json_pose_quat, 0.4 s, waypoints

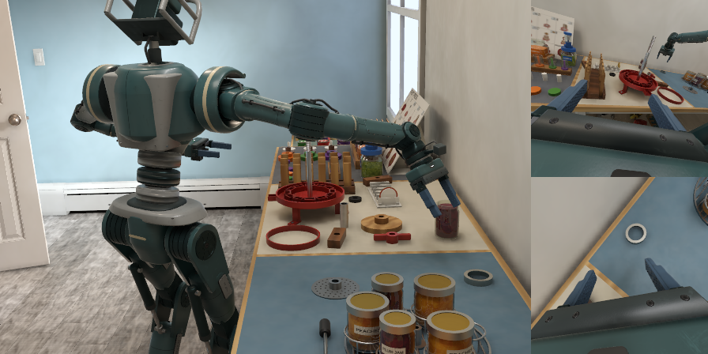R 179 -790 146, -13 -56 -82, -97 22 0, 86. L 393 57 171, 25 -96 -9, -97 -25 1, 108. Base. Camera -1355 -1228 699, 81 51 -28, 52 -85 -5
{"right": {"position": [0.179, -0.790, 0.146], "rotation": [0.234, 0.594, -0.746, 0.189], "gripper": 0.086}, "left": {"position": [0.393, 0.057, 0.171], "rotation": [0.416, 0.584, -0.450, 0.532], "gripper": 0.108}, "base": [0.000, 0.000, 0.000]}

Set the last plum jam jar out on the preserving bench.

{"right": {"position": [0.178, -0.790, 0.146], "rotation": [0.231, 0.596, -0.747, 0.184]}, "left": {"position": [0.393, 0.058, 0.172], "rotation": [0.411, 0.587, -0.450, 0.533]}, "base": [0.082, 0.041, 0.022]}
